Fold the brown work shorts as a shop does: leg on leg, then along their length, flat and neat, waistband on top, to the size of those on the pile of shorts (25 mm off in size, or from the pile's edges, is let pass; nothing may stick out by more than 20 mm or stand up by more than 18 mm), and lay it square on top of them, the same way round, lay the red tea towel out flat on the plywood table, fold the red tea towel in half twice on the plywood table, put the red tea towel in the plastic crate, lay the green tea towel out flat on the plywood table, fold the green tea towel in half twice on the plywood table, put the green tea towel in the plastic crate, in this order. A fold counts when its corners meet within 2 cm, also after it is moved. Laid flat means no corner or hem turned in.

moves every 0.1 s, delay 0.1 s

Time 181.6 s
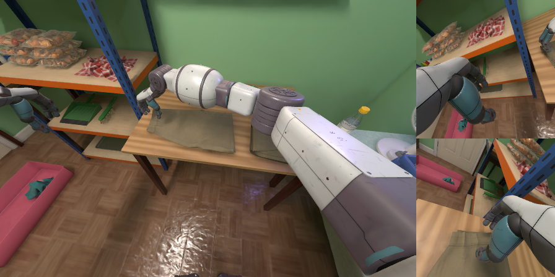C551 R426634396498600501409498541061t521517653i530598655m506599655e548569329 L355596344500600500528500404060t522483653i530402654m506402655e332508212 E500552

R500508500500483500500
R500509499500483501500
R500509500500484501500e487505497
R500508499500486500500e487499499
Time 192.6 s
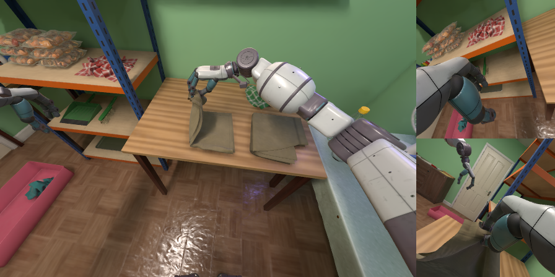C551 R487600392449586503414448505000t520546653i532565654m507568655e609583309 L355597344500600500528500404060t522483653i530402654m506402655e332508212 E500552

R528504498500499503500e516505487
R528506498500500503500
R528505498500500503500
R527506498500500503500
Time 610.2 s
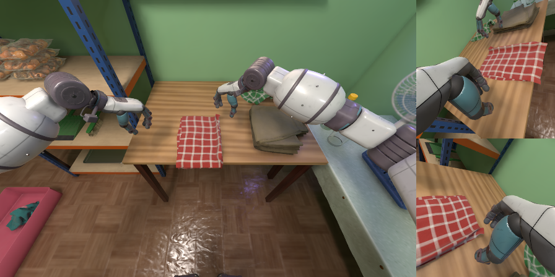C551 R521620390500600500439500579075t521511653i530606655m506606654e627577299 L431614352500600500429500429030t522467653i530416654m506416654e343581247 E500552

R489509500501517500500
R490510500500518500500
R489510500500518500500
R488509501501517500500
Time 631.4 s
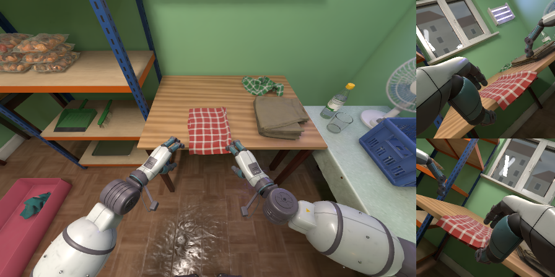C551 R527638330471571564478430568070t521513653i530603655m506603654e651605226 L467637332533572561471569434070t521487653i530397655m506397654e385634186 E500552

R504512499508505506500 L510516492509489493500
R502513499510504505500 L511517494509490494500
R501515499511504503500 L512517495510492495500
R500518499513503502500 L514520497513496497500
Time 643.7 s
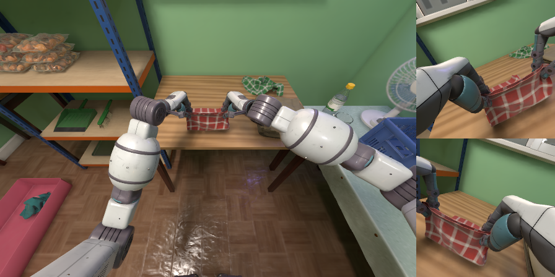C551 R521618382470592526490469595000t521544654i530563655m503562654e637594279 L478618381529592527490531405000t522455654i530438655m505443652e423645255 E500552

R498497518489499500500 L498497518489500500500
R498499519489500500500 L498498518489500500500
R498499519488500500500 L498499519488500500500
R498501518488500500500 L498501519488500500500
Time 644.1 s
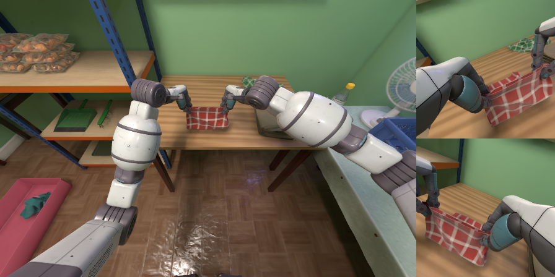C551 R520618389470595512489485598000t521544654i530563655m503562654e632589287 L477617388529595512490515402000t522455654i530438655m505443652e424639269 E500552

R498501520489500500500e486489521 L497502520489500500500e495479530
R498504520489500500500 L497504520489500501500e486476529
R498504520489500500500 L495504520489499501500e489476528
R497507520489500500500 L496506520489499500500
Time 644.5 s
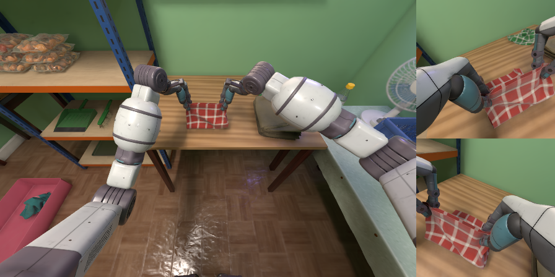C551 R519619396470595496489501599000t521544654i530563655m504562654e626585296 L476619395529596496490499401000t522455654i530438655m505443652e422631282 E500552

R497508520489500500500 L497508520489500499500
R498509521489500499500 L498509521489500500500
R498509521489500499500 L498509521489500500500
R498510520489500500500 L498510520489500500500e500476525
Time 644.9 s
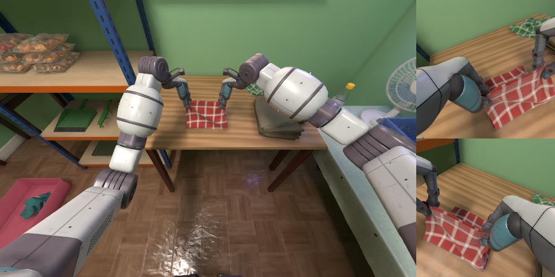C551 R518622403470594480489517598000t521544654i530563655m504562654e617583304 L475622403529594481490483402000t522455654i530438655m505443652e423622292 E500552

R499511520489500500500 L498511520489500500500e494473524
R499513520489500500500 L497513520489499500500e498474523
R499515520490500499500 L498517520490499500500e506478521
R500518518491501499500 L500521518491500500500e504479518
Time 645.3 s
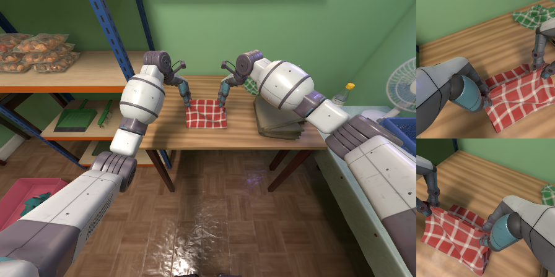C551 R517627411470589465489533594000t521544654i530563655m504562654e606581312 L474627410530589466490467406000t522455654i530438655m505443652e424612302 E500552

R500518516492501500500 L500521517492500500500e500478517
R500515513493500500500 L499518513494500500500e501482513
R500511509496500500500 L499514509496500500500
R501506505498500500500 L500507504
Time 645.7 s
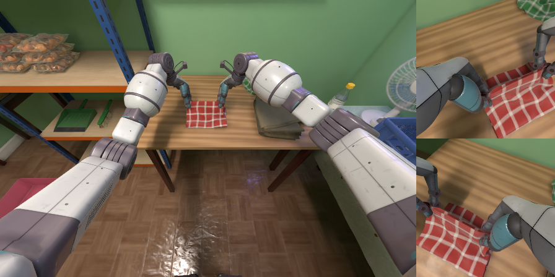C551 R517633416470584455489543589000t521544654i530563655m504562654e595580317 L474635416530584455490456411000t522455654i530438655m505443652e425603309 E500552

R501503501
hold
hold
hold
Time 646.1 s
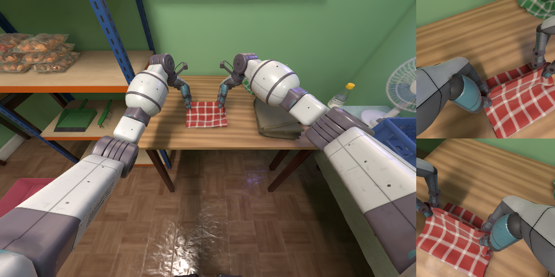C551 R517634417470584454489544589000t521544654i530563655m504562654e592580318 L474636417530584455490456411000t522455654i530438655m505443652e426602310 E500552

hold
R501502502499500499500 L500502503499500500500
R501504504498500499500 L500504505498500500500
R501507506497500500500 L500507508497500501500
R501509508496500500500 L500509510496500501500
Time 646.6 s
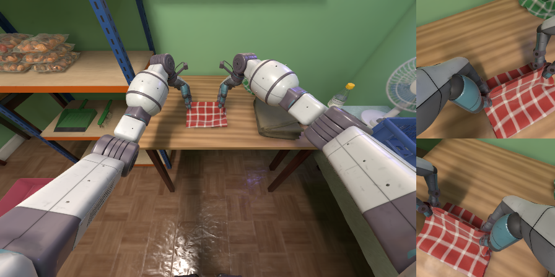C551 R517635418471584454489545588000t521544654i530563655m504562654e591580319 L474637418530584454490455411000t522455654i530438655m505443652e427601311 E500552

R502510508496500500500 L501509510495500500500
R502509508496500499500 L501509509495499500500
R502510507496500499500 L501510508496499500500
R501510507497500500500 L501510507497500500500
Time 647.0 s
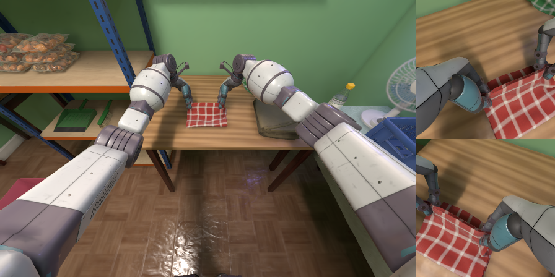C551 R518639421471581449489551586000t521544654i530563655m504561654e584578322 L475640421530580448490449415000t522455654i530438655m505443652e432595316 E500552

R502511505497499500500 L501509506498500500500
R502510504 L501509505498500501500
R501507503498500500500 L501507504498500501500
R502506502 L501505503
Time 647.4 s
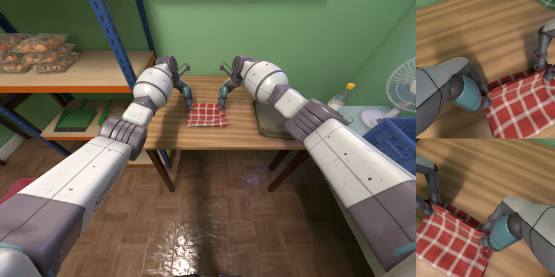C551 R519643423471578445489554583000t521545654i530563655m504561654e577577324 L475644423529578445490445417000t522455654i530438655m505443652e436589320 E500552

hold
hold
hold
hold
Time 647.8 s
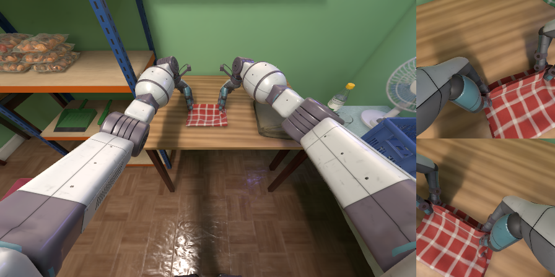C551 R519644423471578444489555583000t521545654i530563655m504561653e575577324 L476646424529578444491444417000t522455654i530438655m505443652e438587321 E500552

R500499501m503490495 L499499500i498526488
R500498502t503530488i499482492m502496497 L499498501t503470488i499517492m501502498
R500497503499500499500t501511495i500504499m501507499 L499497501500500499500t501490495i500499498m500489501
R501496503t500495499i499514500m501514500 L500496502t499505499i498488500m500482502
R500496503500500500500t499491500i498518501m501516501 L500496502t499511500i496483500m500484501
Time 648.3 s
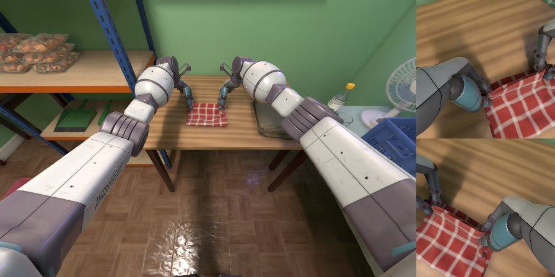C551 R519644424471578444489556582000t522546654i531564655m505564653e574576325 L475645424529578444490444417000t523453653i535437655m506439653e437587321 E500552

R500498502502500500500t499487501i499514500m501513502 L500497502501501500500t500514501i497484499m500486501
R500499502t500494500i500505499m500505501 L501498501502501500500t500506501i499492500m500493501
R500499501502500500500i500499499 L500499501502500500500i500499500m500497500
R500498501t500501500 L500499502t500499500m500500501
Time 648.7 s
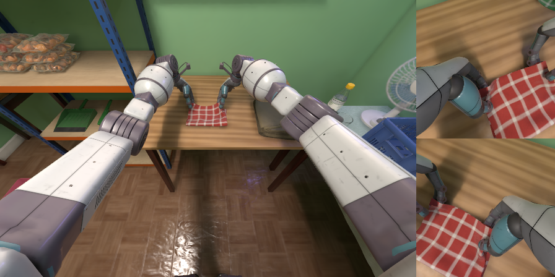C551 R519643425472579445490555583024t521536653i529581655m506580655e573575325 L475644425529578445489446417024t521464653i529419654m506420654e437586321 E500552

R500500501501500500500 L500500501501500500500m500501500
R500500501501500500500 L501499501
hold
hold
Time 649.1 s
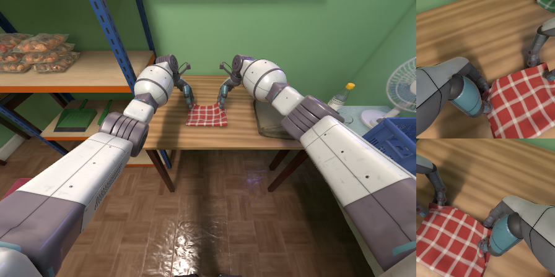C551 R519642426472579446490553584022t521537653i529579654m506580655e574575325 L476644425529579446490447416022t521463653i530421654m506421654e437587321 E500552

hold
hold
R500499504503500500500 L500499504503500500500
R500498508506500500500 L500498508506500500500
R501496512509500501500 L500497511509500500500
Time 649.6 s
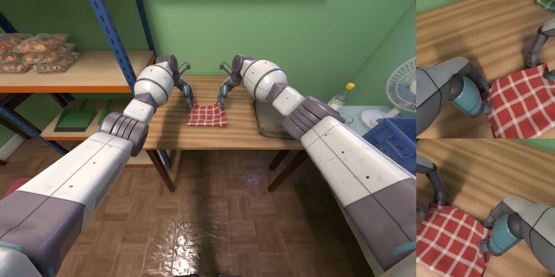C551 R519642426472580447490552585022t521537653i529579654m506580655e575576325 L476643426529580447490448415022t521463653i530421654m506421654e437587321 E500552

R501495514511499501500 L501496514511500500500
R502494515512500501500 L501495515513500500500
R502494515513500500500e516502496 L501495515513500499500
R502494513513500500500 L499494513513500499500
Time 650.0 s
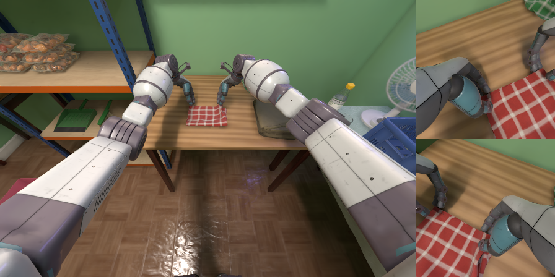C551 R519641432471587459489539591022t521537653i529579654m506580655e579577324 L476642432529587460490461409022t521463653i530421654m506421654e435590319 E500552

R501493511513500500500 L498492511513500500500
R503489506512501501500 L496488505512500500500
R504484501512500500500 L495483501512500500500
R508477498512500500500 L493476498512500500500
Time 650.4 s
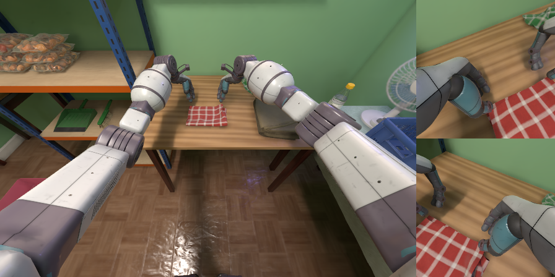C551 R520638437471593475489523597022t521537653i529579654m506580655e586579321 L475639437529592476489478403022t521463653i530421654m506421654e431596315 E500552

R510473497512500501500 L492471496512500500500
R512474495511500501500 L491472494511500499500
R512478492509500500500e531499486 L490477492509500499500
R512481488508500500500 L490480488507500500500e479512485
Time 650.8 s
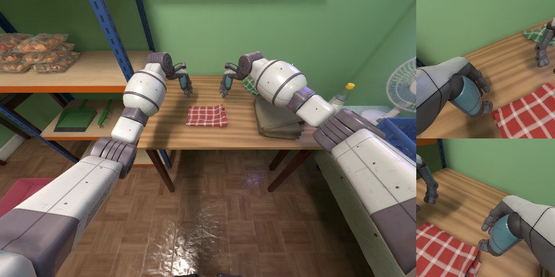C551 R524628437471595491489506599022t521537653i529579654m506580655e599580316 L472628437529595492490495401022t521463653i530421654m506421654e424604309 E500552

R512482483507500501500 L488482484507500500500
R512485479507500501500 L488485480507500500500
R511487479506500500500 L489488478506500499500
R509491482504500500500 L491491481504500499500
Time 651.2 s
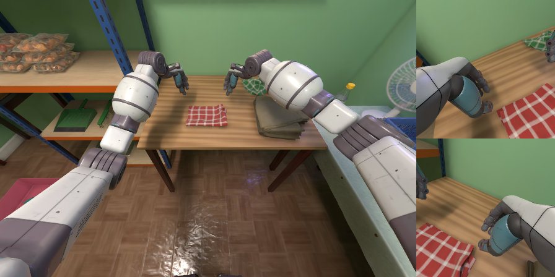C551 R529620431471596502489495599022t521537653i529579654m506580655e612580309 L467620431529596502490506401022t521463653i530421654m506421654e415609302 E500552

R506494487503499500500 L494495487502501500500
R503499493 L497498494501501500500
L499500498
R500500500
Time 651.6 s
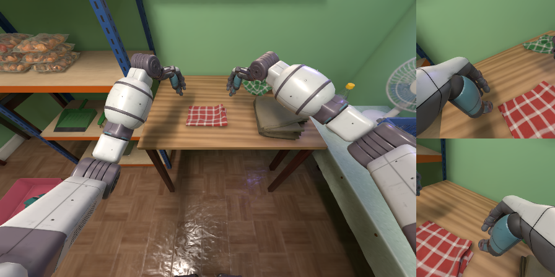C551 R531618425471596507488489599022t521537653i529579654m506580655e619581304 L464617425529595507490510401022t521463653i530421654m506421654e411613297 E500552

hold
L500500500
R501500498500500499500 L500501500500503502500
R502499496501499498500 L500503500500506504500
